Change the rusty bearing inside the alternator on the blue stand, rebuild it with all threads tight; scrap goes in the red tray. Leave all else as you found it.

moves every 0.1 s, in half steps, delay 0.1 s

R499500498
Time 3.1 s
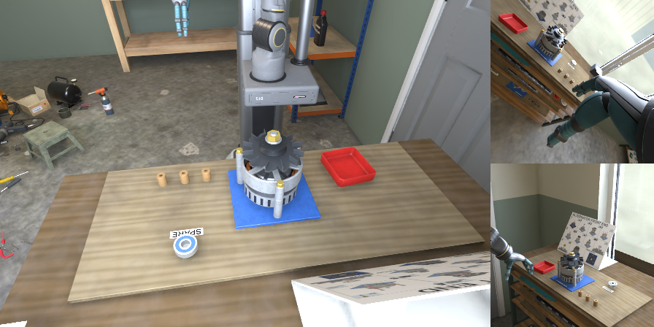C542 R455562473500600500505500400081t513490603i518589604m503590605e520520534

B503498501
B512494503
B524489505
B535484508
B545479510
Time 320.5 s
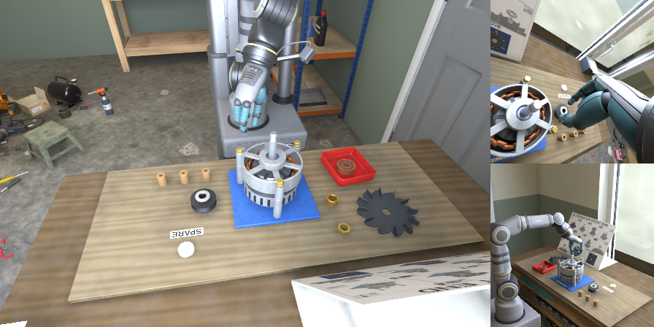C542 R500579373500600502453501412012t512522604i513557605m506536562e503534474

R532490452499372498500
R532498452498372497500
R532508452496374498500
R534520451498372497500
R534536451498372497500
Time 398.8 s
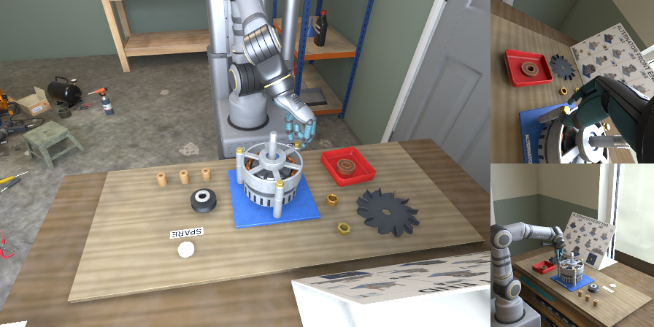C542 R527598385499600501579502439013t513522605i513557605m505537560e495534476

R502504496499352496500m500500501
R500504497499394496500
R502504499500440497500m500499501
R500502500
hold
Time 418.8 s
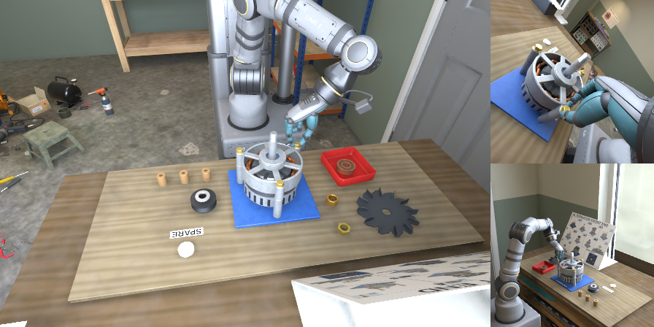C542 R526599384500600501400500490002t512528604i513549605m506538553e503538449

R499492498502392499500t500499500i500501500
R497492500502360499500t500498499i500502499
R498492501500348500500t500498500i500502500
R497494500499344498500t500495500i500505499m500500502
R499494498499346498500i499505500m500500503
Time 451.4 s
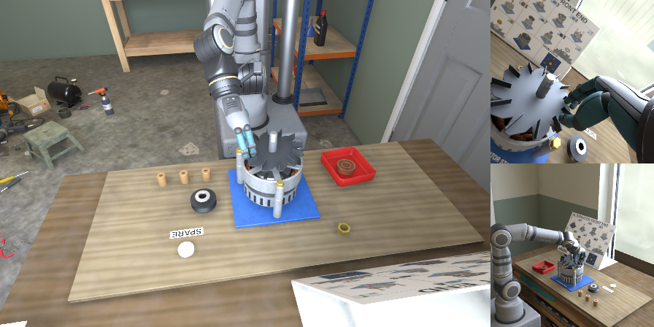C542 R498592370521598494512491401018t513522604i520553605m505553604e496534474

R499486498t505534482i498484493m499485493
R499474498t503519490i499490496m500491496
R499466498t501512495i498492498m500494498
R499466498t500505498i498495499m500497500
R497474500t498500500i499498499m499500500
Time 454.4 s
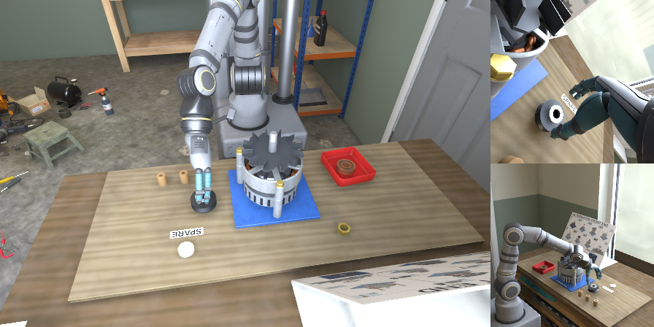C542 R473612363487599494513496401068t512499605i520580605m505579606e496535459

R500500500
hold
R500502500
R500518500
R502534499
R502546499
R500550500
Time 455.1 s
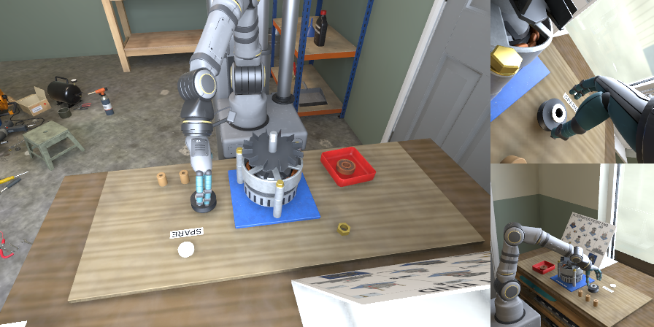C542 R473614363487599494513496401068t512499605i520580605m505579606e496535458

R500544500
R500536500
R500524500
hold
R499504498
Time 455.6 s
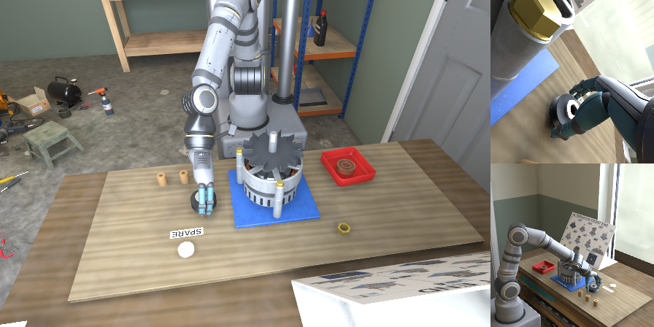C542 R473623363487599494513496401068t512499605i520580605m505579606e496536454

hold
hold
hold
Rt500504500i500495500m500495500
hold
hold
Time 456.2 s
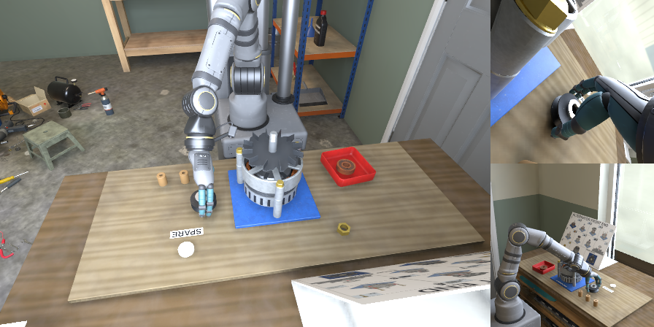C542 R473623363487599494513496401064t512501605i520577605m505577606e496536454

Rt500503500i500496500m500495500
Rt500503500i500496500m500495500
Rt500503500i500495500m500495500
Rt500503500i500495500m500495500
Rt500504500i500495500m500495500
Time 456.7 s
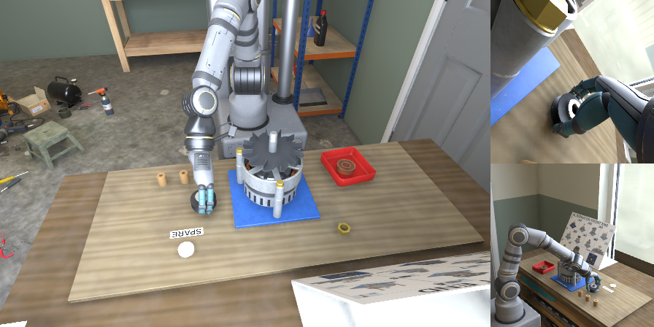C542 R473623363487599494513496401053t512505605i520571605m505570606e496536454

Rt501500500i500495500m500495500
Rt500498500i500495500m500500499
Rt500501500i500499500m500499500
Rt500509500i499497500m500496499
Rt501517499i499493499m500492498
Rt501520497i499490498m500490497
R500492500t501519498
R500482500t501519497i499490498m500488497
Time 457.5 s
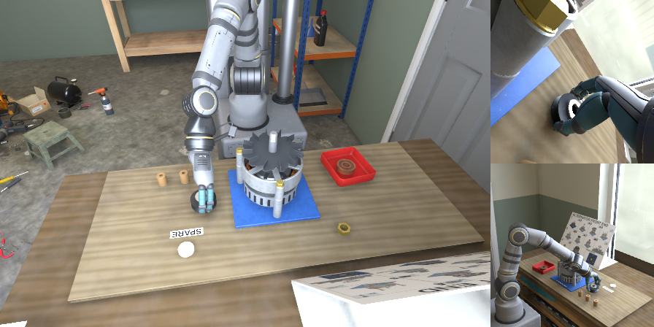C542 R473623363487599494513496401045t513508605i520565605m505567605e496536454

R502458499499498498500
R502428499m500489498
R511398502
R525380507
R540370511
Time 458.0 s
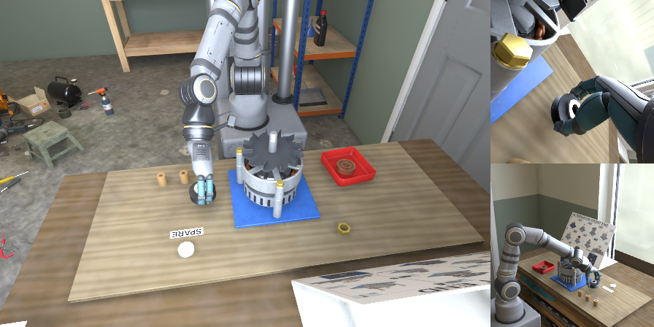C542 R474614363488599494514495401044t513508604i520564605m505565605e496535458

R551366515
R563372516
R578382520
R595396522
R608410526t500519497
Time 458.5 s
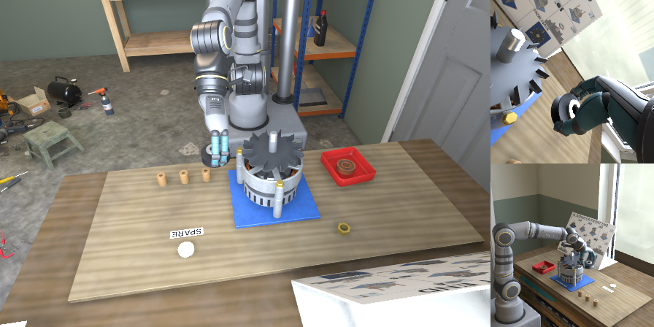C542 R484589366488599494514495401044t513508604i520564605m505565605e497534471

R615428526
R615450526
R598474523
R575496518
R545506512500500500500
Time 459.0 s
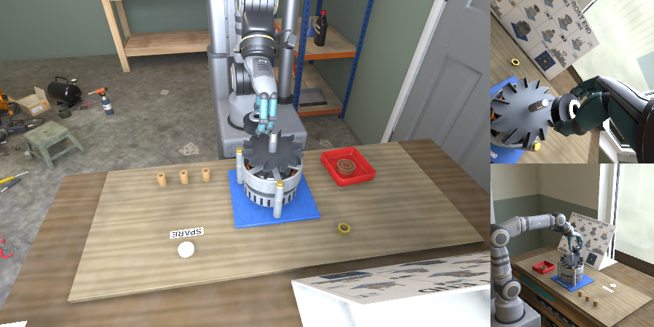C542 R506575371487599494514496401044t513508604i520564605m505565605e498534477

R524508505
hold
hold
R499498498
hold
R499498498
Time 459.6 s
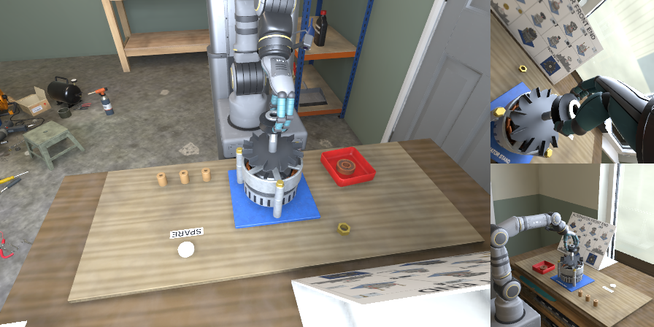C542 R512577373487599494514495401044t513508604i520564605m505565605e498534478

R500502497500500503500
R500506497498500504500
R500510497
R500512497498500504500t499519498i499492499
R502514499
R500514500
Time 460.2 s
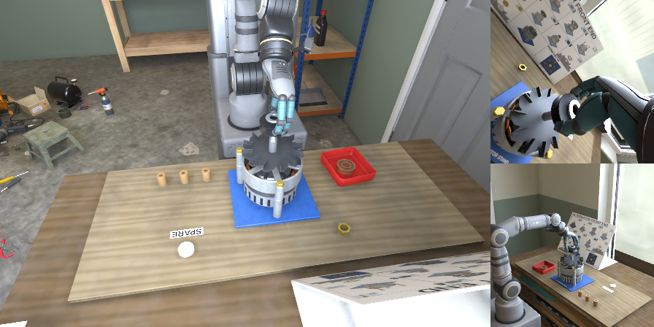C542 R512578372485599493514495401044t513508604i520564605m505565605e499534478

R500512500
R497512500
R499512498
R499512498
R499512498
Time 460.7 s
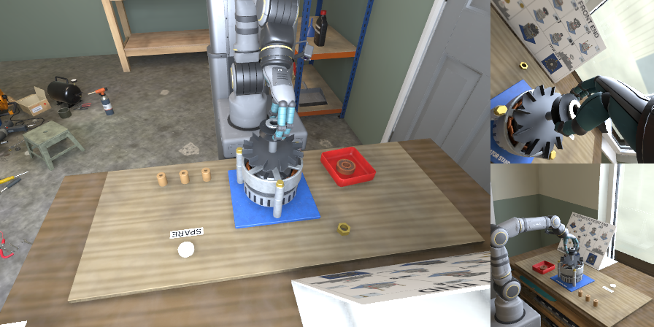C542 R513581372485599492514495401044t512508604i520564605m505565605e499534478

R500512500
R500512500
R500512500
R499512498t502519498
R499512498
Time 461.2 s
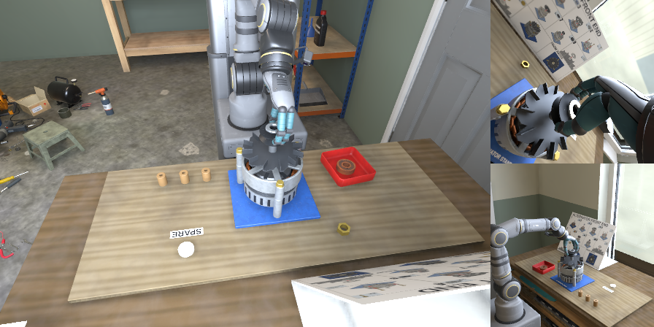C542 R513584372485599492514495401044t511508604i520564605m505565605e499534478

R499512498
R499512498
R499512498
R499512498
R500512500
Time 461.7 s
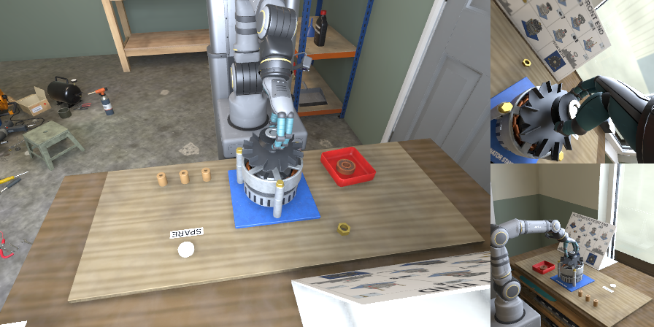C542 R512587372485599492514495401044t512508604i520564605m505565605e499534478

R500514500
R500512500
R499512498
R499508498
hold
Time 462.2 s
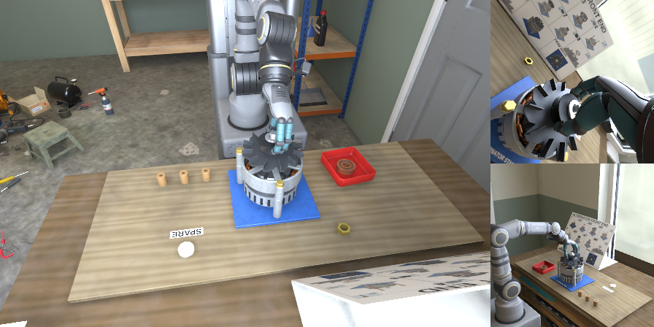C542 R512590372485599492514495401044t513508604i520564605m505565605e499534478

hold
R499502498t501516499i500494500m500492498
Rt500506500i500498500m500497499
Rt500499500i500501500m500501500
Rt500499500
Rt500499500i500502500m500502500
Rt500498500i500502500m500502500
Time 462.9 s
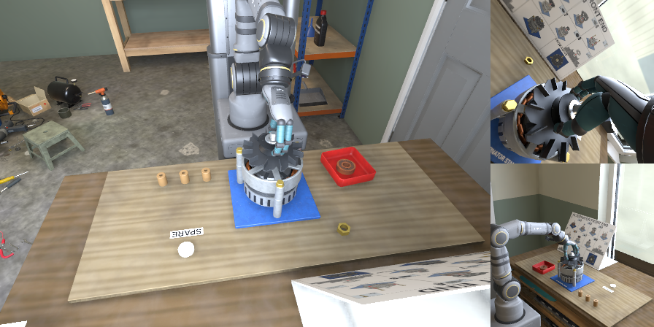C542 R512590372485599493514495401048t512506604i520565605m505567605e499534478

Rt500496500i500506500m500506500
Rt501490500i499515500m500513500
Rm500511500
Rt500496500i500508500
Rt500501500i500501500m500502500
Rt500503500
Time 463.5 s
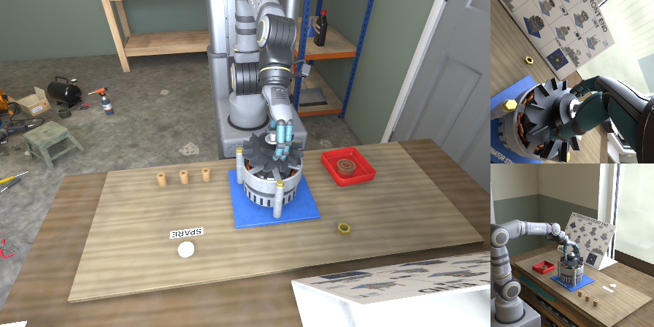C542 R512591372485599492514495401070t513497604i520580605m505580605e499534478

hold
R500498500
R500496500
R500480500
R499462498
R499450498
R499448498
R499462498
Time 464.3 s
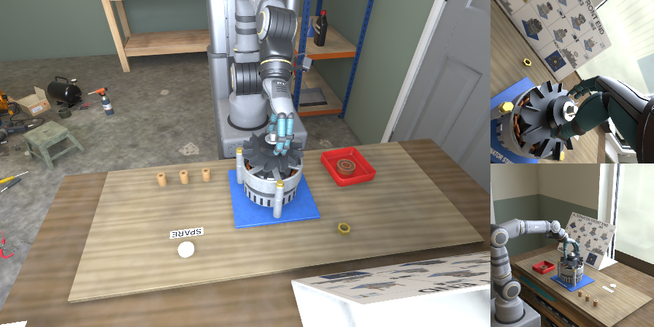C542 R513586372485599492514494401068t513499604i520580605m505580605e499534478

hold
hold
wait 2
Rm500499500
Rt500498500i499503500m499491499
Rt500494500i496506500m499470487
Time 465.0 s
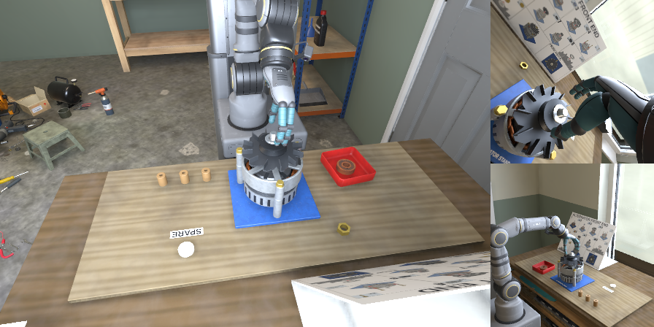C542 R512581372485599492514495401068t513499604i520580605m505580605e499534478

Rt500492499i494508499m499460468
Rt500493499i494506499m500469462
Rm501485470
Rm501496486
Rt500499500m501499495
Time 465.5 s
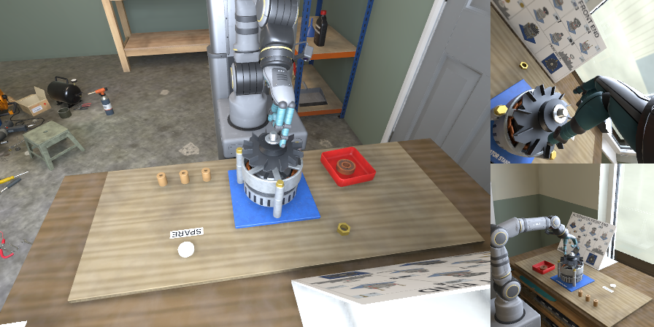C542 R512581372485599492514495401060t513490603i513588604m505538568e499534478

hold
Rm500500499
hold
R499490498t500505501i500495501
R500472497t500510501i500489501
R510460490500500497500t500512501i500488500
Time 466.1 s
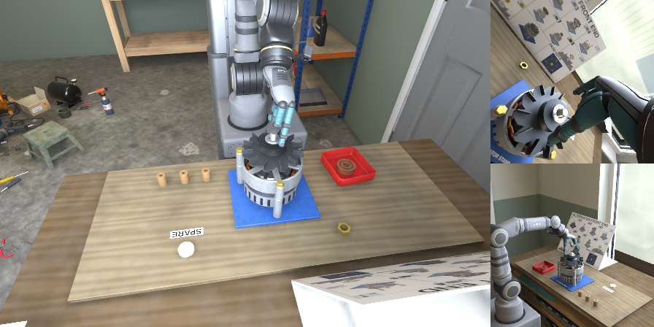C542 R512581372485599492514495401055t513492604i513584606m505537563e499534478

R527464476502502496500t500513500i500492499
R548484458503502493500t500512500i500493499
R571508441504502492500t500512500
R586530431505502489500t500505500i500495500
R589548426503502488500t500503500i500495500
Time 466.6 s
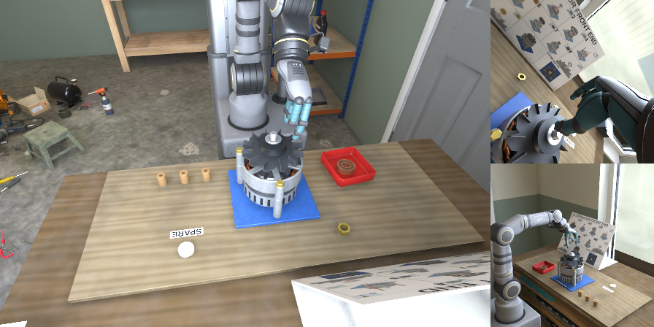C542 R521577366488599494513496401030t513511605i513570605m505537563e500534472

R588564427503502488500t500499500i500499500
R580580433503502488500t500506500i500493500m500500499
R573592440503500490500t500502500i500498500m500500499
R563604447503500490500t500506499i500493499
R558610453503500493500t500499500i500501500m500500501
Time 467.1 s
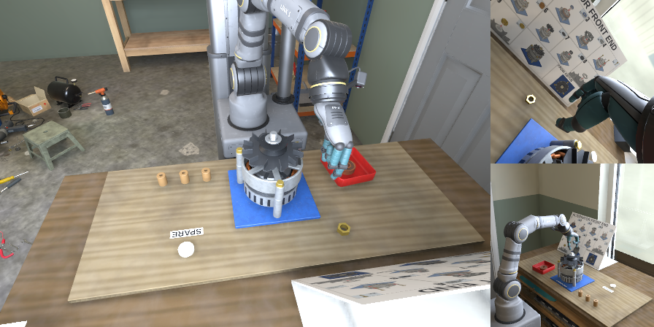C542 R538591352495600498511499401023t513514605i513564605m505537562e504537453

R553610457503502493500m500500501
R546600464501502494500
R535580470501500494500
R525556480
R513532488500500497500
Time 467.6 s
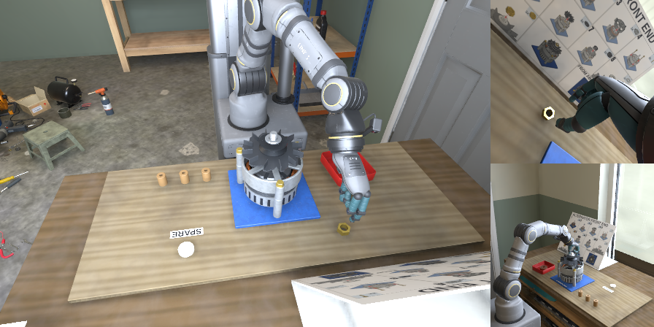C542 R547611345499600500511500401024t513514605i513565605m505537563e510543440

hold
hold
hold
R498516501
R497534502500502500500
R498550501
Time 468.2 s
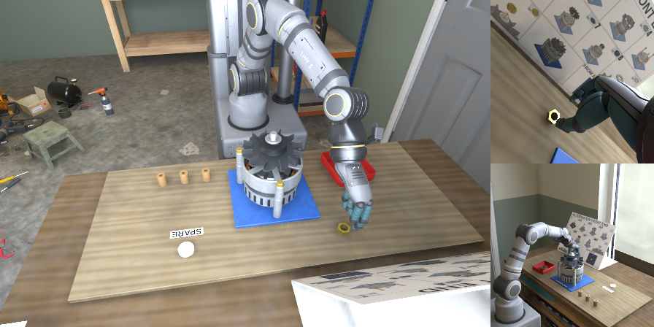C542 R549614344500600500510500401025t513514605i513565605m505537563e511544437

R498552501
R500546500
R498536501
hold
R497510500
